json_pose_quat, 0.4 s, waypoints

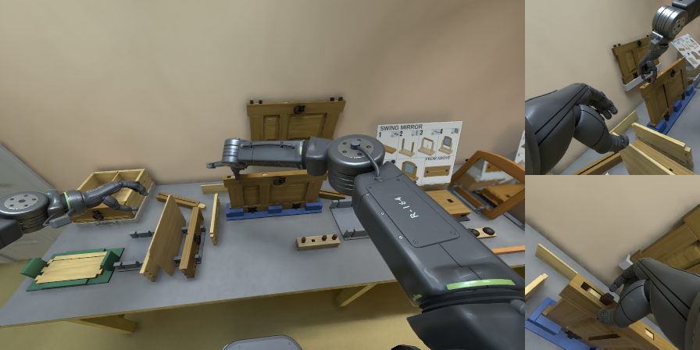R 639 44 256, 4 0 -100, 100 -3 4, 19, tips 13 17 105, 12 62 106, 6 36 62, -9 34 55, -18 33 50. L 497 331 303, 15 -55 -82, -83 38 -40, 35, tips 13 -16 104, 17 -63 105, 3 -64 105, -10 -64 102, -23 -66 92. Base. Head -5 43. Camera 137 -5 716, 73 -7 -68, -9 -100 0
{"right": {"position": [0.639, 0.044, 0.256], "rotation": [0.014, 0.717, 0.697, 0.015], "gripper": 0.019, "thumb": [0.013, 0.017, 0.105], "index": [0.012, 0.062, 0.106], "middle": [0.006, 0.036, 0.062], "ring": [-0.009, 0.034, 0.055], "little": [-0.018, 0.033, 0.050]}, "left": {"position": [0.497, 0.331, 0.303], "rotation": [0.077, 0.475, -0.828, 0.288], "gripper": 0.035, "thumb": [0.013, -0.016, 0.104], "index": [0.017, -0.063, 0.105], "middle": [0.003, -0.064, 0.105], "ring": [-0.010, -0.064, 0.102], "little": [-0.023, -0.066, 0.092]}, "base": [0.000, 0.000, 0.000], "head": [-0.091, 0.751]}

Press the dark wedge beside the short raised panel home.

{"right": {"position": [0.622, 0.044, 0.271], "rotation": [0.009, 0.717, 0.697, 0.011]}, "left": {"thumb": [0.013, -0.015, 0.104], "middle": [0.004, -0.064, 0.105], "ring": [-0.010, -0.063, 0.102], "little": [-0.023, -0.065, 0.092]}}
